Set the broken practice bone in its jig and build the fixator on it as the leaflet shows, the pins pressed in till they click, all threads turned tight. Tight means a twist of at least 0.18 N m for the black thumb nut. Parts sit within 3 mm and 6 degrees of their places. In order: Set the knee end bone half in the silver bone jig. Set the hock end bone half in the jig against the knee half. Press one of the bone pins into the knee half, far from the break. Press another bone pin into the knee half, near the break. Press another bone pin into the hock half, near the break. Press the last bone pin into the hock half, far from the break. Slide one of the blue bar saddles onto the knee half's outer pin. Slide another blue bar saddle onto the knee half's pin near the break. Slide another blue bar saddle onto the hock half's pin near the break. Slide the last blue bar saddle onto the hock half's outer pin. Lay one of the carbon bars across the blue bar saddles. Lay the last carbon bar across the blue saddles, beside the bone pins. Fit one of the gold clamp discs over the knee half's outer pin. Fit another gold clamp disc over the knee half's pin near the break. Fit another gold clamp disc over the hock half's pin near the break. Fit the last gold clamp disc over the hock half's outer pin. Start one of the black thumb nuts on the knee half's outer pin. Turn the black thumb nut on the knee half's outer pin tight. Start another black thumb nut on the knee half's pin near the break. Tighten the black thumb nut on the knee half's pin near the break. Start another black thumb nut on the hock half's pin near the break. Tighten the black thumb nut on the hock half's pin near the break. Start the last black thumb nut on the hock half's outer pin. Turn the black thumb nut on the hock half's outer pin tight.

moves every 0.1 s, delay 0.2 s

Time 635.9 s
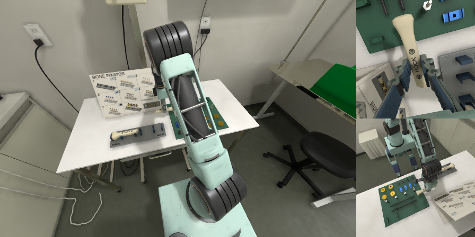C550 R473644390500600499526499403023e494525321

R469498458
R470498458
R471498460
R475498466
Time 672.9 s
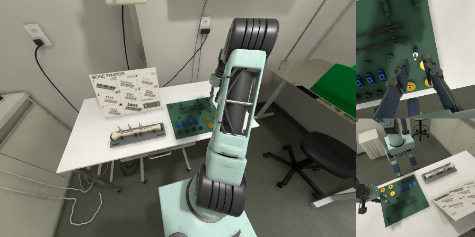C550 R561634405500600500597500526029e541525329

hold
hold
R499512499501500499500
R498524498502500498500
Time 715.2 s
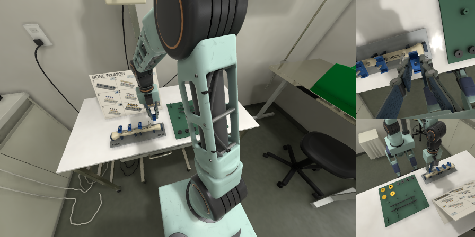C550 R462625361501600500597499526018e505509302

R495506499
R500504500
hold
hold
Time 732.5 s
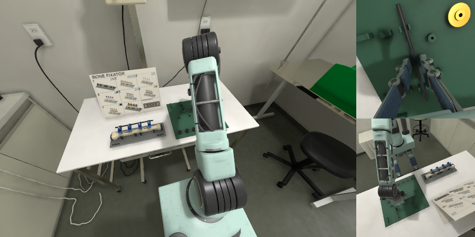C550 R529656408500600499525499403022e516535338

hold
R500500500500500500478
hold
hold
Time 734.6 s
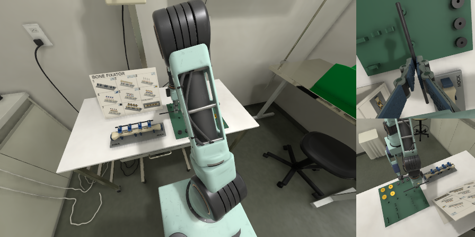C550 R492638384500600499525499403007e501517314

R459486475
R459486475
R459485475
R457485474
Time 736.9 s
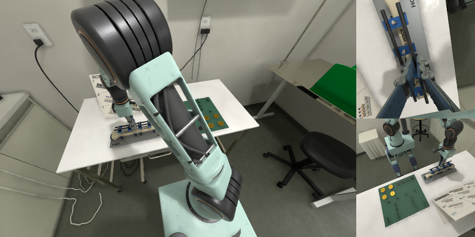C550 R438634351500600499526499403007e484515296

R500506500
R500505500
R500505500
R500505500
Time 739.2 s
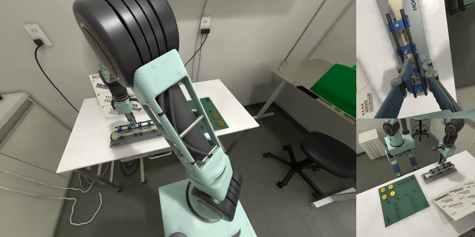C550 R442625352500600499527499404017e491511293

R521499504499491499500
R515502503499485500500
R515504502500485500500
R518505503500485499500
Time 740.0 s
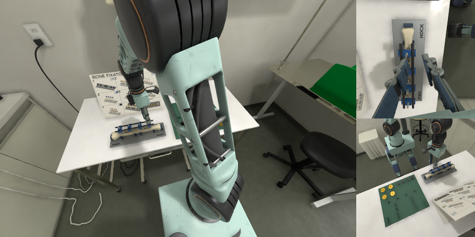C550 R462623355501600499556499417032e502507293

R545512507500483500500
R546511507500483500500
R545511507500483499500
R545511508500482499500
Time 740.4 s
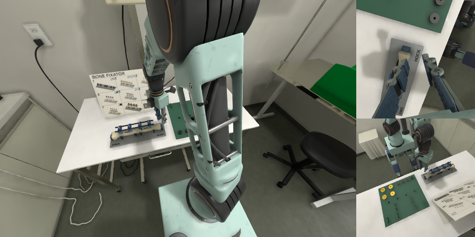C550 R482629358500600499575499434032e508505294

R545512508500482499500
R545512507500483499500
R546512507500483500500
R546511507500483500500
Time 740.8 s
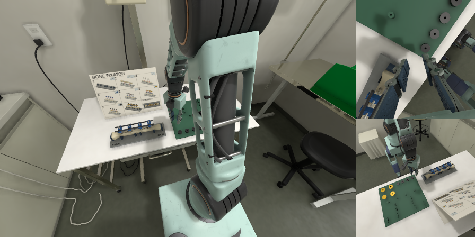C550 R504634362501600499591499459032e514506298

R546511508500482499500
R545511507500482499500
R544512508501482500500
R545512508501482500500
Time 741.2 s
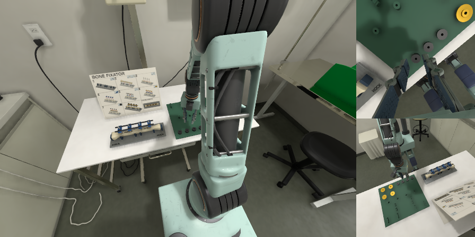C550 R522639365500600499598499481032e520507304

R545511507500483499500
R544511507500483499500
R540510506500485499500
R533508505500488500500
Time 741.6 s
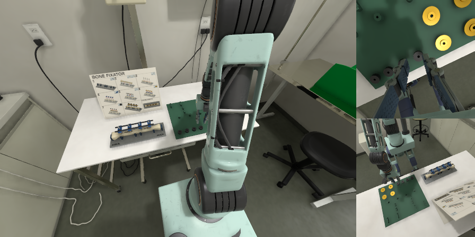C550 R542644369500600500600500508032e529511311

R523506504500491500500
R514504502500494499500
R506502501
hold
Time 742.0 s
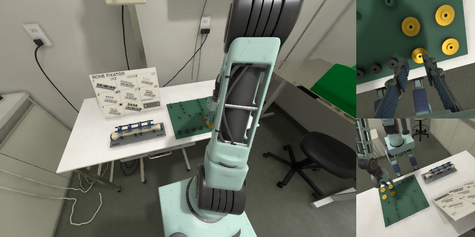C550 R554647371500600500597500524032e534513315

hold
hold
R500507500
R500514500
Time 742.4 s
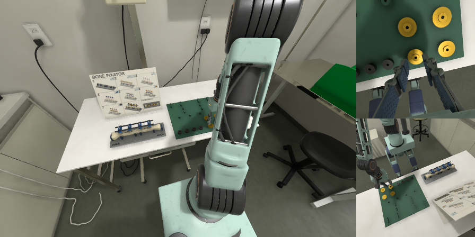C550 R555647371501600500597499526032e535513315

R500516500
R500512500
R500508500501500500500
R500505500
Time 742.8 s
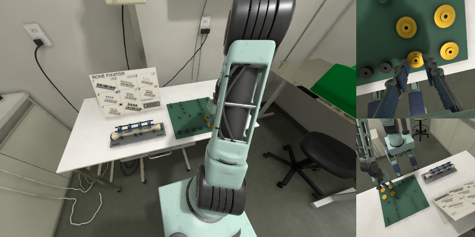C550 R555653371501600500597499526032e535516319

R500502500
R500501500
R500501500500500500490
R500501500500500500490
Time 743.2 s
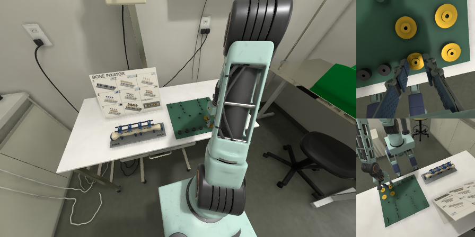C550 R555655371501600501597499526032e536516319

R500501500500500500490
R500500500500500500478
hold
hold
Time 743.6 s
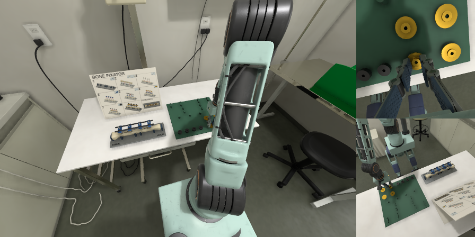C550 R555655371501600501597499526018e536516319

hold
hold
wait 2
R499487500
R496474499
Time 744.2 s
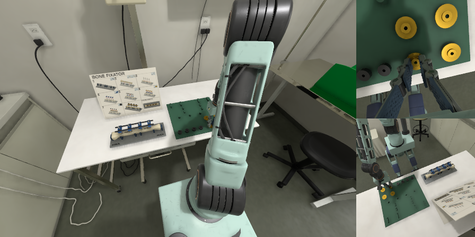C550 R555655371501600501597499526017e536516319

R487464498
R476463496
R464471494
R456482493
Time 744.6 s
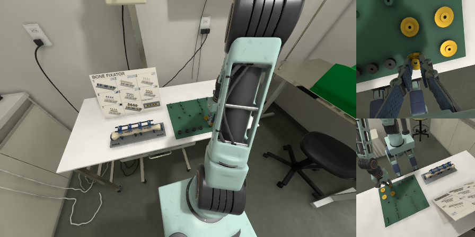C550 R551643370501600501597499526017e531510309

R451490494
R449492493
R450493492
R451494492
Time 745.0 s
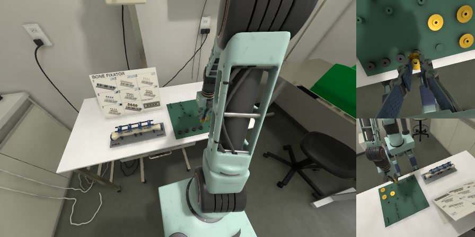C550 R532635367501600501597499525017e524506301

R449494493
R449493493
R451493493
R450493493
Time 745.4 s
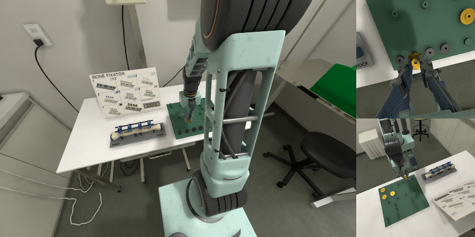C550 R510632364501600501597498526017e519505297

R449494492
R450494492
R450493493
R450493493500499501500
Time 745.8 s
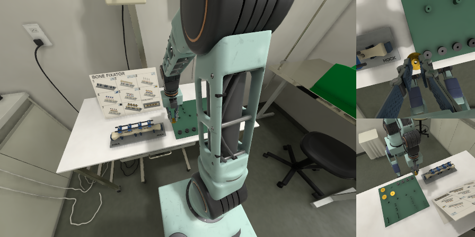C550 R488629360501600500597498526017e513505296

R449493492
R450494492
R450494493
R449493493
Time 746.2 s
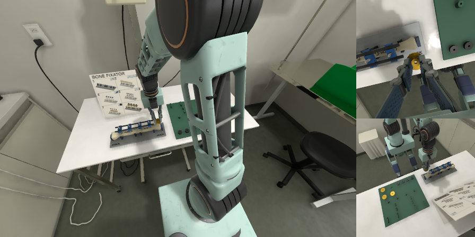C550 R466626357501600500596499526017e506507297

R450493493
R450494492
R450494492
R450494492
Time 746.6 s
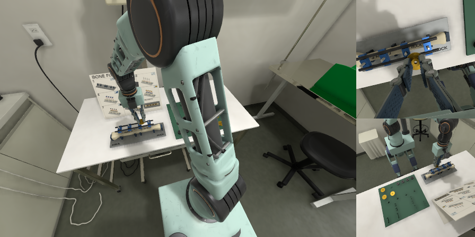C550 R444623353501600500596499526017e496511300

R450496493
R455500493
R469509495
R484516498
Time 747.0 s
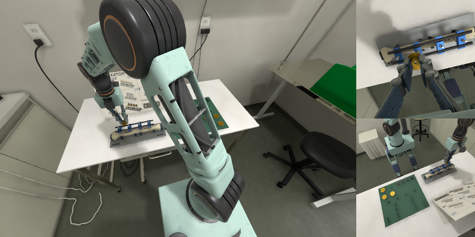C550 R423621350502600500596498526017e485518302

R495514500
R500508500
R501504500
hold
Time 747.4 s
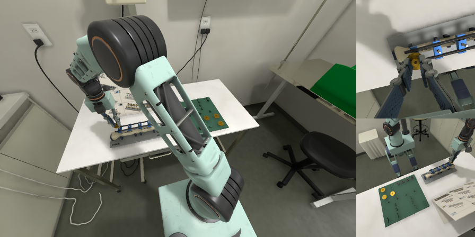C550 R416626349501600500596499526017e482520304

hold
hold
R500501501
R501503502500501500500
R501504502
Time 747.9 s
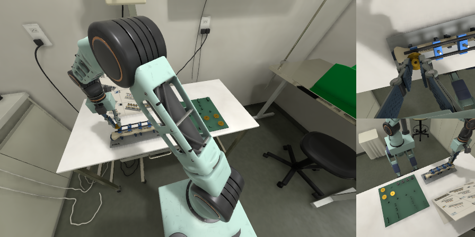C550 R416627349501600500596499526017e481521304

R500505500
R500506500
R500506500
R500505500
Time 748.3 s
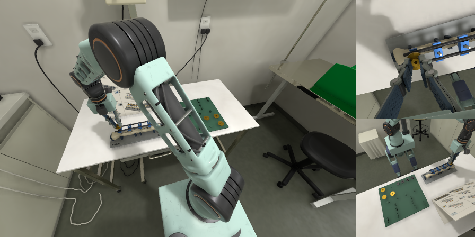C550 R416630349501600500597499526017e481521304

R500505500
R500506500
R500506500
R500505500
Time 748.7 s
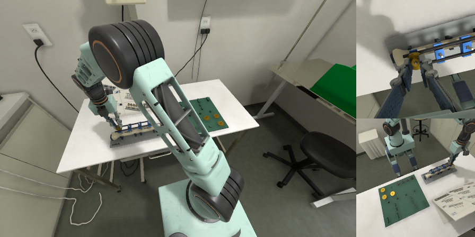C550 R416632349501600500597499526017e480522305

R500505500
R500500500
hold
hold
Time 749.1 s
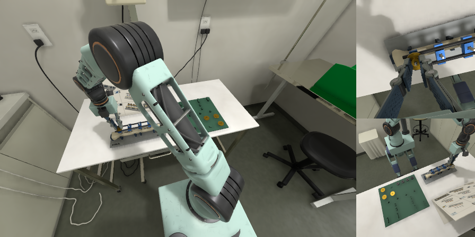C550 R416633349501600500597499526017e480522305

hold
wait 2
R500500500500500500512
hold
hold
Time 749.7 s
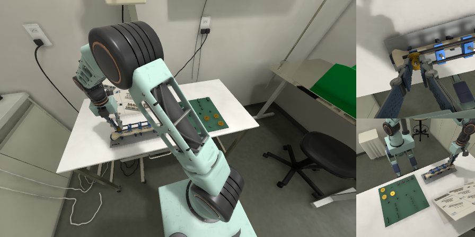C550 R416633349501600500597499526017e480522305

hold
hold
hold
R501487500
R503472501
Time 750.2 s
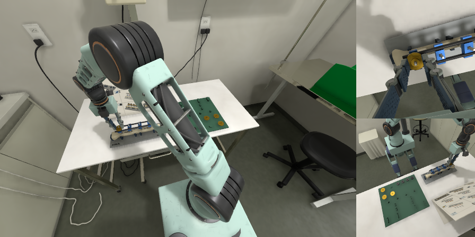C550 R416633349501600500597499526029e480522305

R513463504
R525464507500500500503
R537478510
R546494512
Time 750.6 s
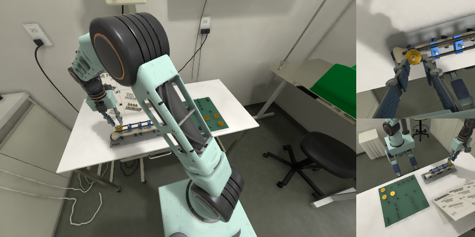C550 R420621351501600501597499526029e487516302

R549506514
R549510514
R549512514
R549513514
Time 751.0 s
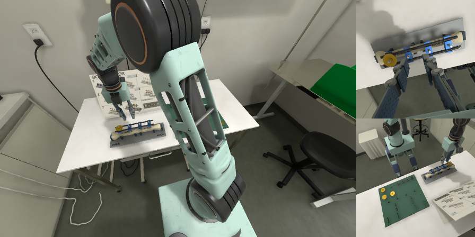C550 R440619356500600501597500526032e498511300

R550513514
R548512513
R549512513
R550513514
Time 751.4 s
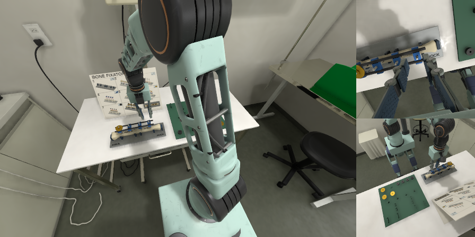C550 R461624362500600500597500526032e505509301

R549513514
R549513514
R549512513
R549512513
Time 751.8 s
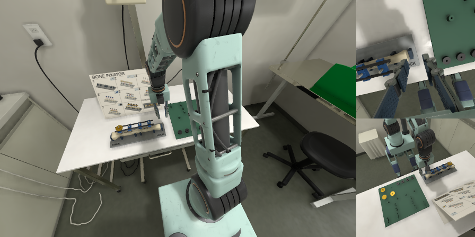C550 R483630368500600500597500526032e512508304

R549512513
R549513514
R550513514
R548512514
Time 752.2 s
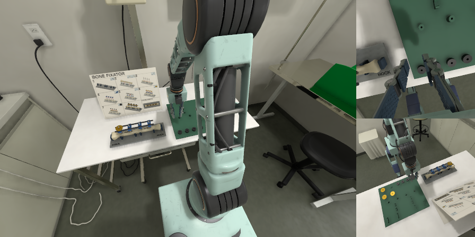C550 R504635374500600500597500526032e518510309

R548512514
R549513513
R549513513
R548512513
